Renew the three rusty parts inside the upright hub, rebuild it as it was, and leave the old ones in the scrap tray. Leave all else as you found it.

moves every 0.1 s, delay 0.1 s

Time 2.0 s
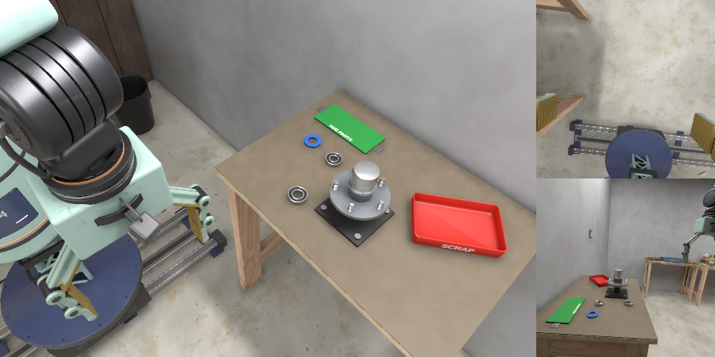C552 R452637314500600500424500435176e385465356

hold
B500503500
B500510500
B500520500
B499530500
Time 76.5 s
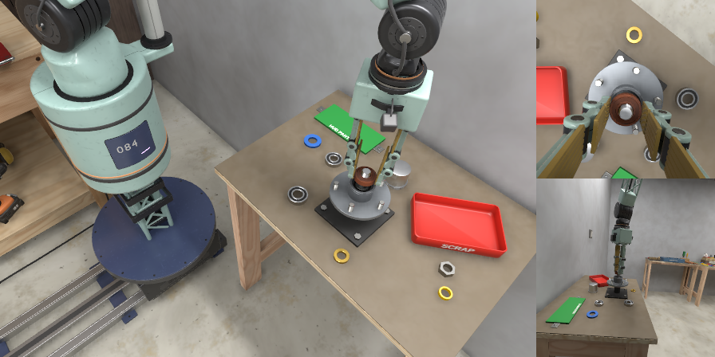C552 R550659383500600500405500531045e481483413

R500495500500462501500
R500494500500460500500
R500496500500461500500
R499496500500460500500
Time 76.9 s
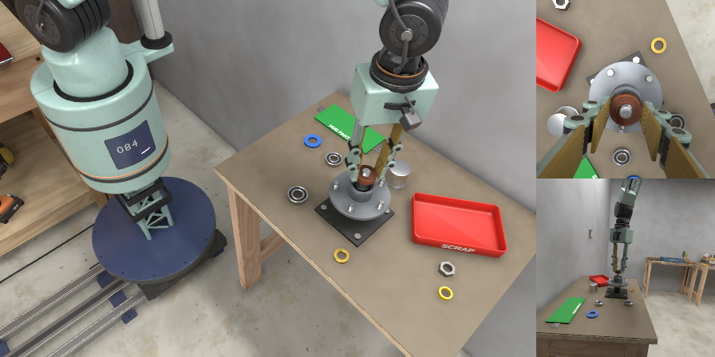C552 R550658383500600500403500474045e480483413

R500496500500460500500
R500496500500460500500
R500496500500460500500
R500496500500460500500
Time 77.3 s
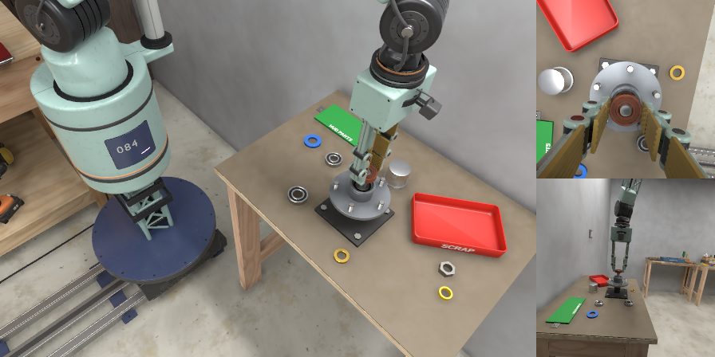C552 R550657383500600500436500423045e480482414

R500496500500460500500
R500496500500460500500
R500496500500460500500
R500496500500461500500
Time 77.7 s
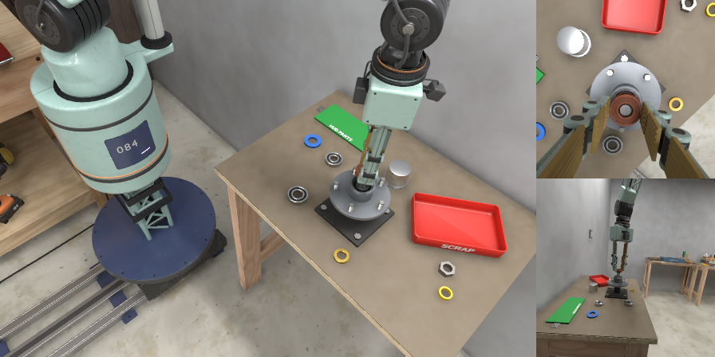C552 R550656383500600500492500400045e479482414

R500496500500461500500
R500496500500460500500
R500496500500460500500
R500497500500461500500
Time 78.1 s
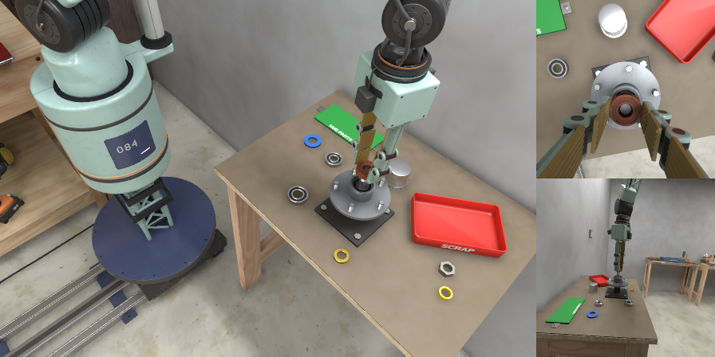C552 R550654383500600500551500414045e479481414

R500497500500461500500
R500497500500460500500
R500496500500463500500
R500489500500478500500
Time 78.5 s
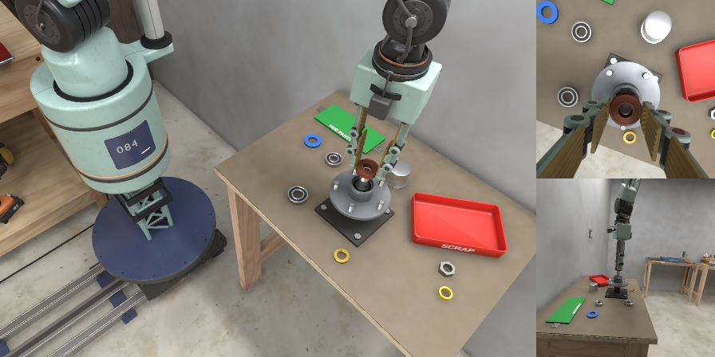C552 R550653383500600500590500457045e478480415

R501482500
R508480498500508500500
R519485496500517500500
R533494493500520500500
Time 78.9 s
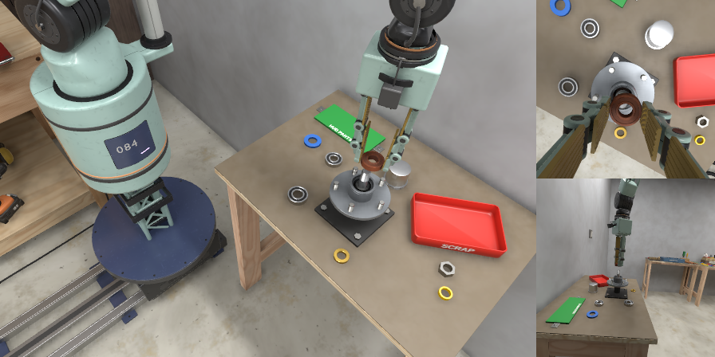C552 R554645382500600500587500451045e476479416

R544502491500520500500
R549509491500520500500
R550513491500520499500
R548516491499520497500
